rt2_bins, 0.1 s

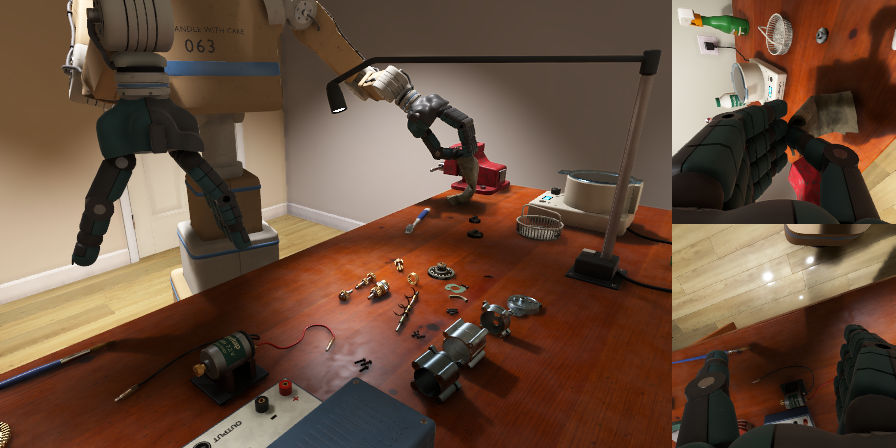R 661 -242 888, 0 0 -100, 0 100 0, 156, tips 0 -96 181, 43 93 184, 14 93 184, -14 93 184, -43 93 184. L 431 539 907, 65 47 -60, -49 -34 -80, 0, tips 0 15 180, 43 -6 184, 14 -6 184, -14 -6 184, -43 -6 184. Camera 1247 -300 1094, -83 46 -33, 48 87 0

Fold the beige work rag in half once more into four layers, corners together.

0 128 128 128 128 128 128 0 128 128 128 128 128 128 128 128 128 128 128 128 128 128 128 129 128 121 129 130 126 255 128 128 128 128 128 128 128 128 128 128 128 128 128 128 128
